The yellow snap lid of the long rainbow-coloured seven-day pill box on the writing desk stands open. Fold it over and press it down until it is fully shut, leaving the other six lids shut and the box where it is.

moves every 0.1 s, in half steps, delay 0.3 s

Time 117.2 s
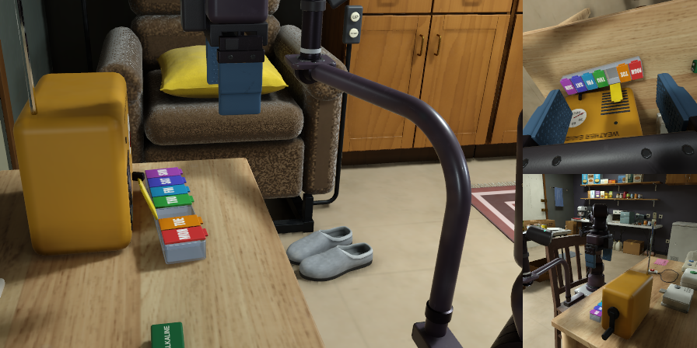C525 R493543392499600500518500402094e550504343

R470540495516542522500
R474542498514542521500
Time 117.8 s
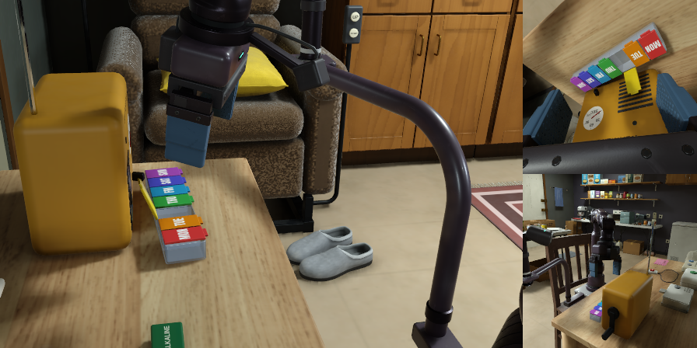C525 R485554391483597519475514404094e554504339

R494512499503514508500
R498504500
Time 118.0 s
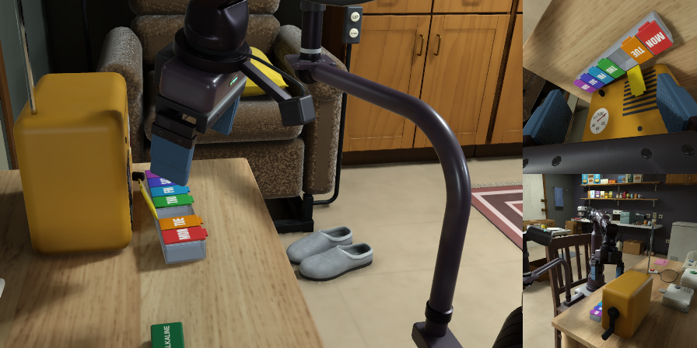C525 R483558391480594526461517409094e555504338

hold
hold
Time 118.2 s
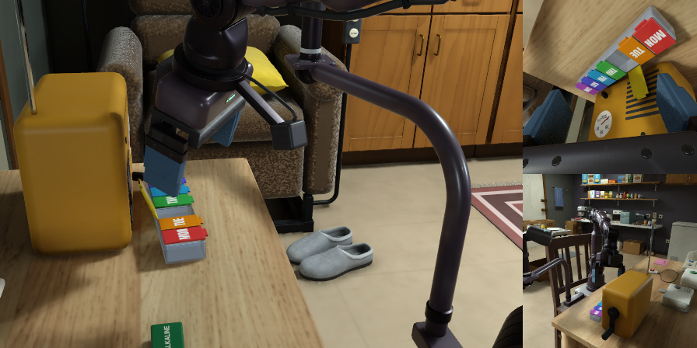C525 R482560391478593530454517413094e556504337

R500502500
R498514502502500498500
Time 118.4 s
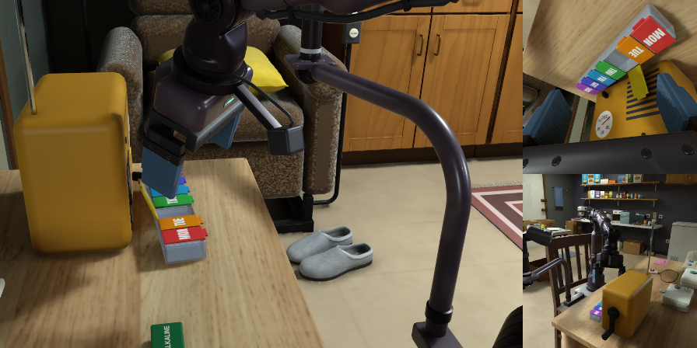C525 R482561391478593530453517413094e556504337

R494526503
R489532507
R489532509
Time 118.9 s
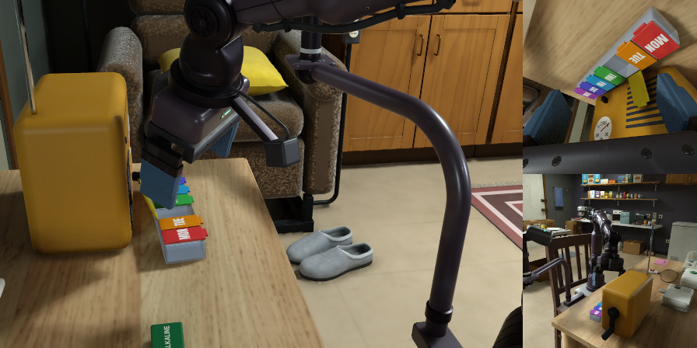C525 R481564392478592531453518414094e555504338

R495508512
R497502508
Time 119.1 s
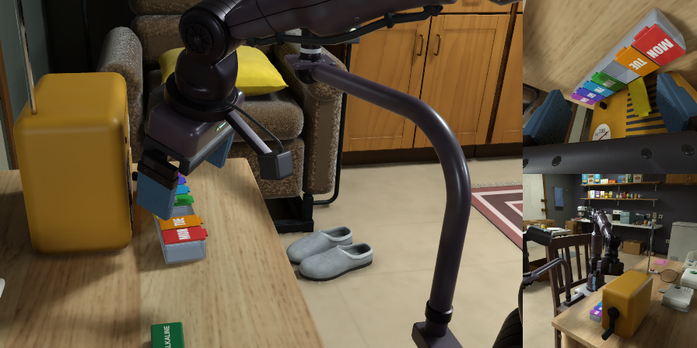C525 R480568393478593531453518414094e553504340

R502500504
R506498503500504500500
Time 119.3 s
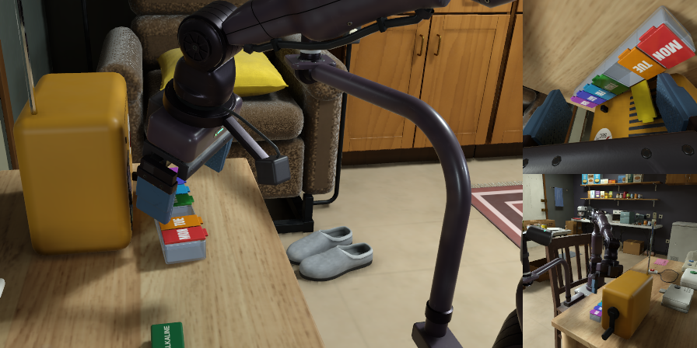C525 R479569394478593531453518414094e551504341

R514494499494514495500
R522492498489522491500
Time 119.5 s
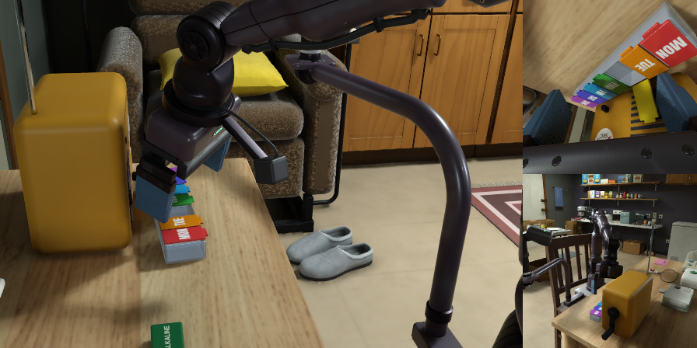C525 R479569395478593531453518414094e551504341

R528494499485526489500
R532496499479526486500
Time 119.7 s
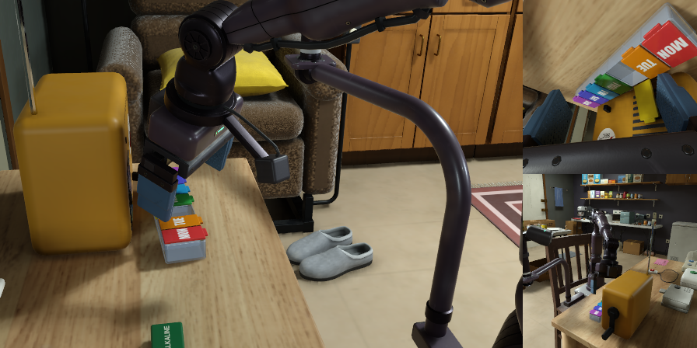C525 R480569395480593531451518415094e551504341

R532502501475524486500
R530508503473522485500
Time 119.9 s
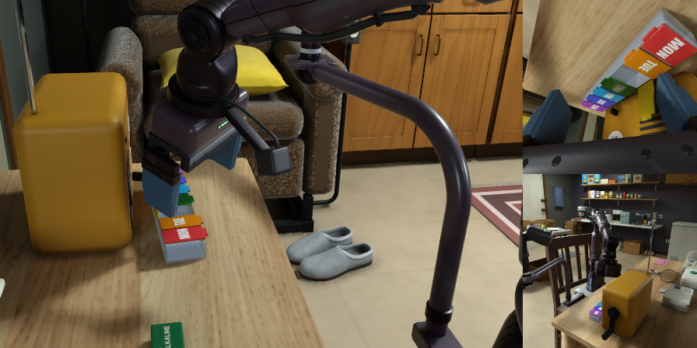C525 R483568395486595528444516419094e551504341

R526514504471516485500
R521518508471512487500
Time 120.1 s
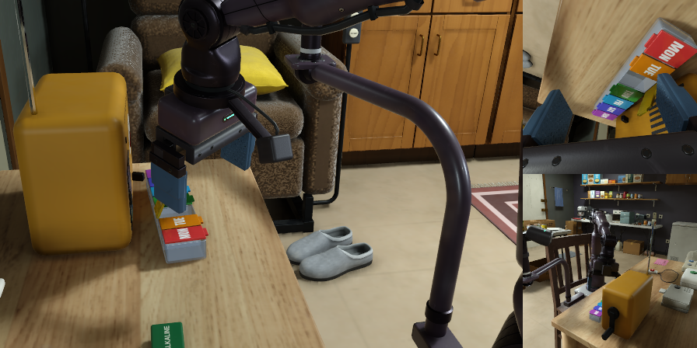C525 R486568395494598521437512424094e550504342

R515520509473508487500
R511518509479502488500
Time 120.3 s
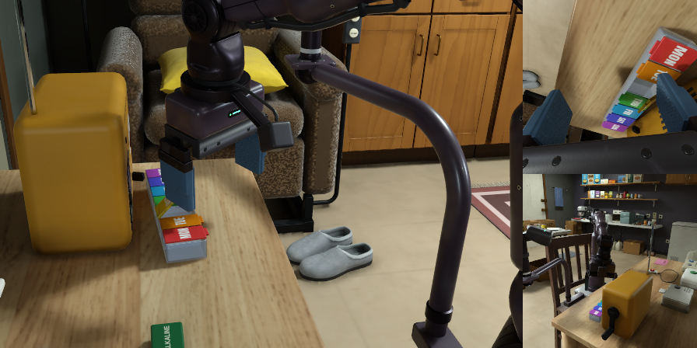C525 R490569395500599510431508428094e548504344

R507514507487500491500
R502510502492500495500
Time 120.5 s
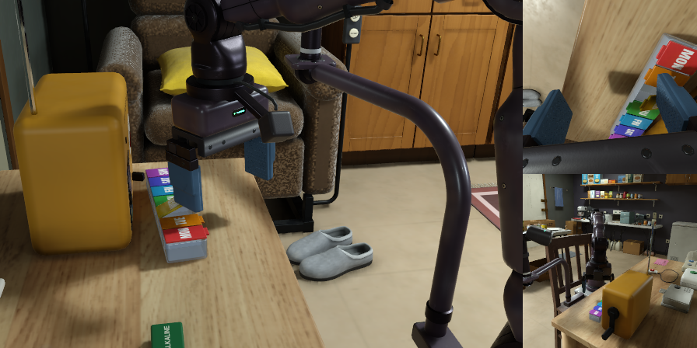C525 R492571396505600499429503430094e545505347

R500508502
R500506500
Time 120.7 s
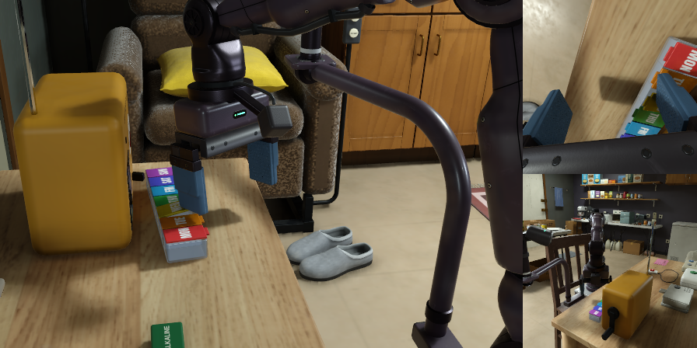C525 R493573397510599492428501430094e542506350

R500504500500500498500
hold
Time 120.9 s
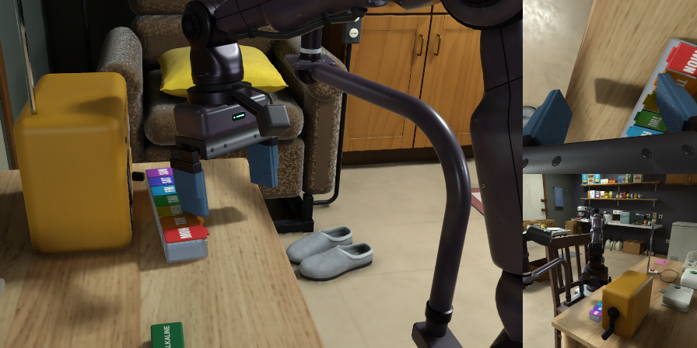C525 R493574397511599489429500430094e540507352

hold
R500490500
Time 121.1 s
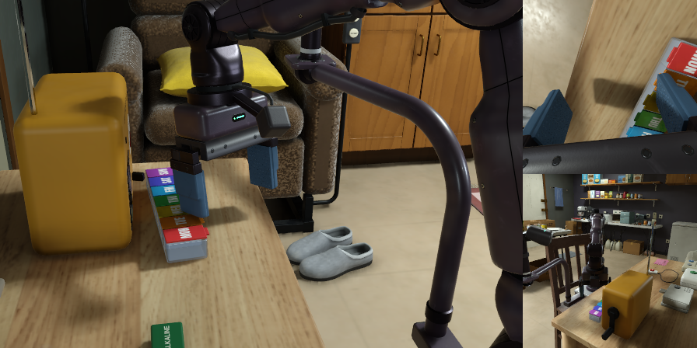C525 R493574397511599489429500430094e540507352

R502474498
R508450497
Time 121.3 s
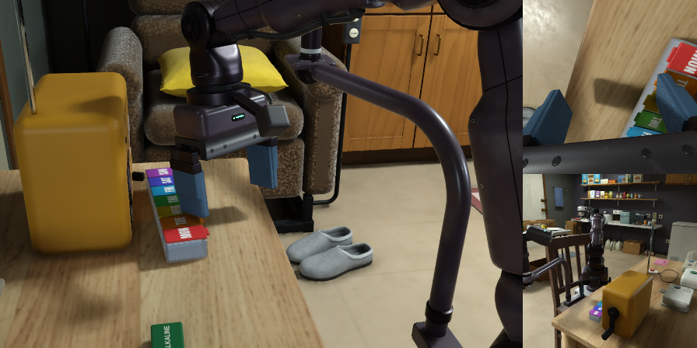C525 R493574397511599489429500430094e540507352

R516432496
R523428494
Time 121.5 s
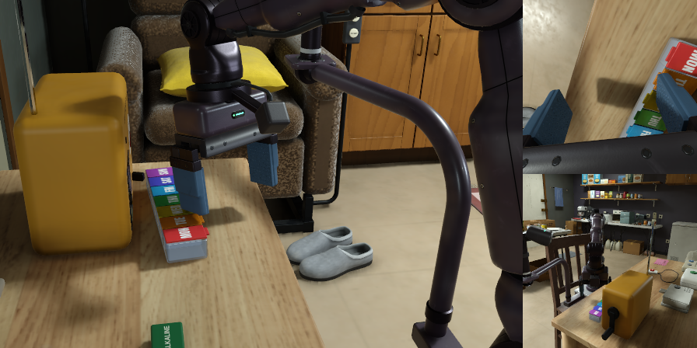C525 R493573397511599489429500430094e540507352

R525434492
R521452494
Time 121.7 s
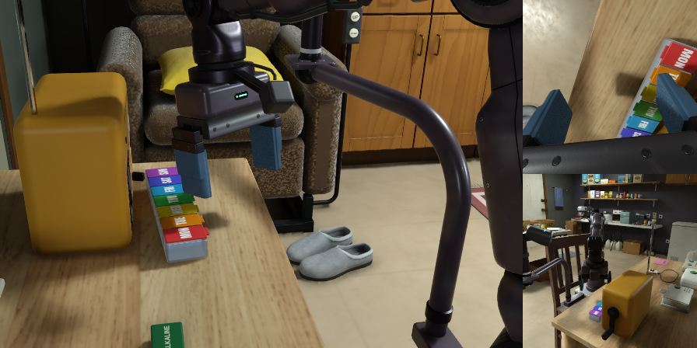C525 R494566397512599489429501430094e541507351

R515470495
R508484497
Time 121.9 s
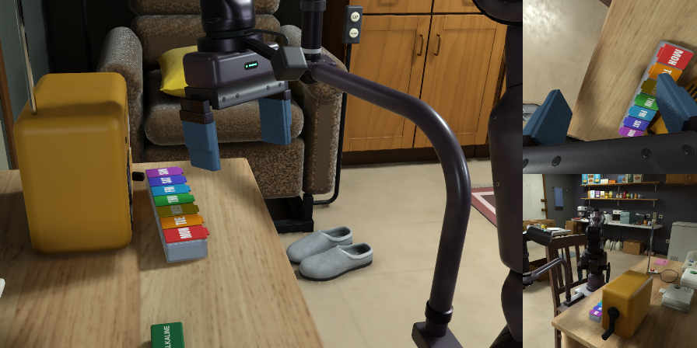C525 R497558396511599489429501430094e544506349

hold
hold
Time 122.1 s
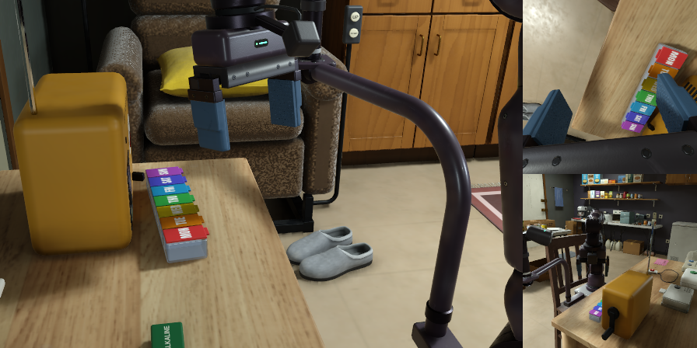C525 R499553395511599489429501430094e546505347

hold
hold
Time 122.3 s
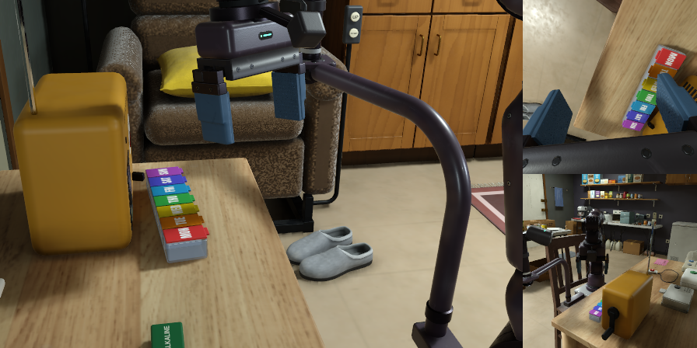C525 R500552395512599489429501430094e547505347

hold
hold
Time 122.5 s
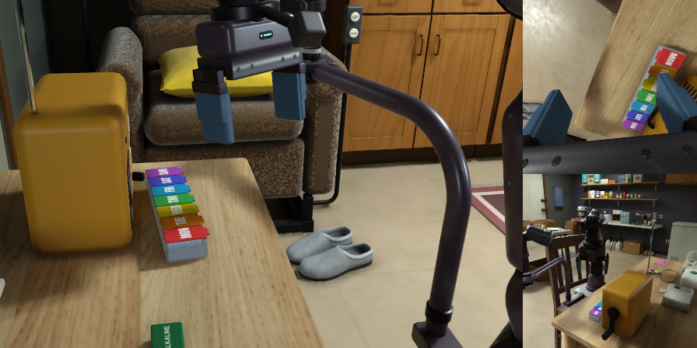C525 R500552395512599489429501430094e547505347

hold
hold
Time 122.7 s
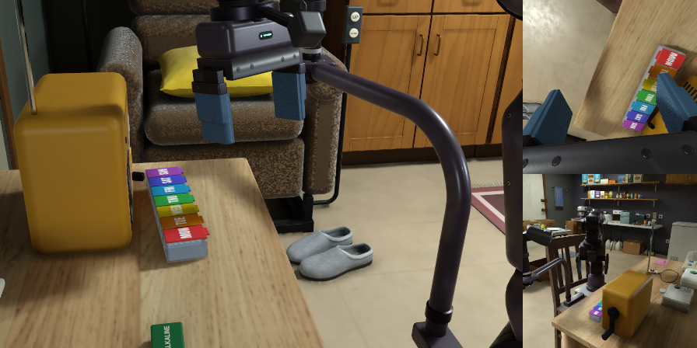C525 R500552395512599489429501430094e547505347

hold
hold
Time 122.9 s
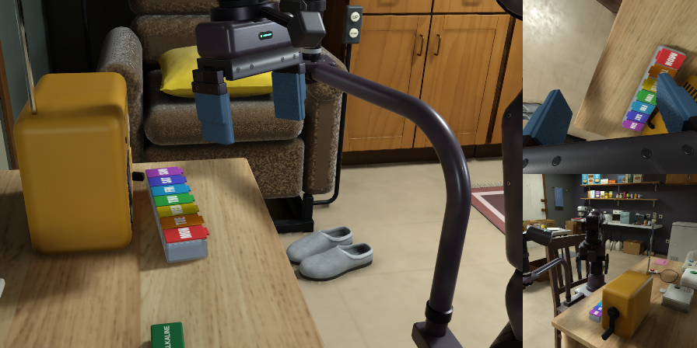C525 R500552395512599489429501430094e547505347

hold
hold
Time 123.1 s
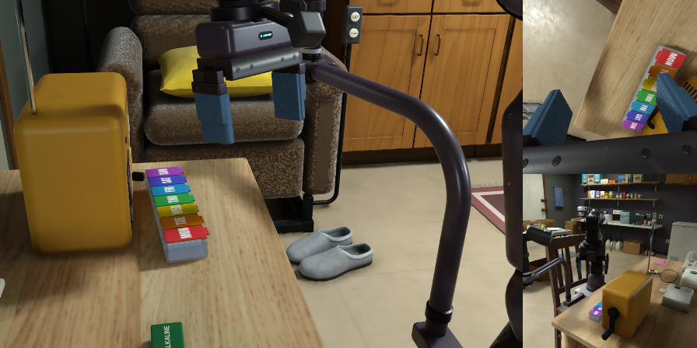C525 R500552395512599489429501430094e547505347

done
